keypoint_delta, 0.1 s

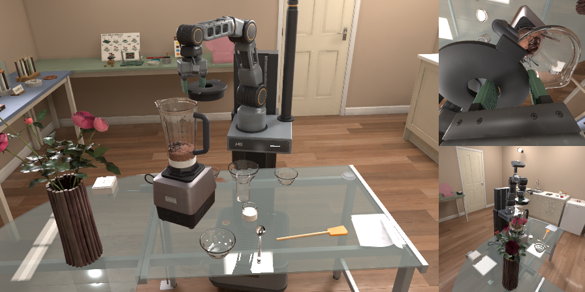R -105 379 1227, 0 100 0, -93 0 -36, 54. Base. Camera 927, -1 45 89, 100 3 0

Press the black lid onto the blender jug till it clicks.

R489498500493500497511500505 B500500500
